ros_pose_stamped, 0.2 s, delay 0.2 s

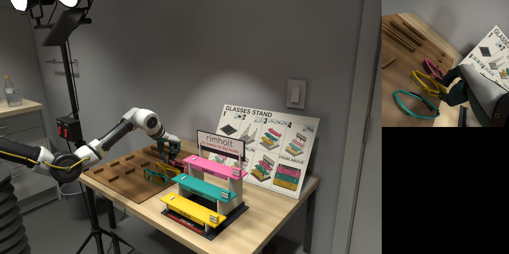R 664 -353 94, 0 0 -100, 100 1 0, 18, tips 15 31 124, 24 63 126, 7 64 125, -10 40 66, -21 39 59. Base. Camera -50 -1164 582, 69 65 -31, 67 -74 -5
pose: {position: {x: 0.6643, y: -0.3531, z: 0.0943}, orientation: {x: -0.704, y: -0.711, z: 0.000, w: 0.001}}
gripper: {position: 0.0177}
thumb: {thumb_x: 0.0152, thumb_y: 0.0308, thumb_z: 0.1243}
index: {index_x: 0.0238, index_y: 0.0632, index_z: 0.1258}
middle: {middle_x: 0.0067, middle_y: 0.0637, middle_z: 0.1252}
ring: {ring_x: -0.0097, ring_y: 0.0402, ring_z: 0.0659}
little: {little_x: -0.0211, little_y: 0.0388, little_z: 0.0593}
base: {forward: 0.0000, left: 0.0000, turn_left: 0.000}

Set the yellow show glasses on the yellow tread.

pose: {position: {x: 0.6604, y: -0.3236, z: 0.0543}, orientation: {x: -0.704, y: -0.711, z: 0.000, w: 0.002}}
gripper: {position: 0.0066}
thumb: {thumb_x: 0.0152, thumb_y: 0.0358, thumb_z: 0.1243}
index: {index_x: 0.0238, index_y: 0.0561, index_z: 0.1254}
middle: {middle_x: 0.0067, middle_y: 0.0585, middle_z: 0.1251}
ring: {ring_x: -0.0098, ring_y: 0.0403, ring_z: 0.0660}
little: {little_x: -0.0208, little_y: 0.0388, little_z: 0.0593}
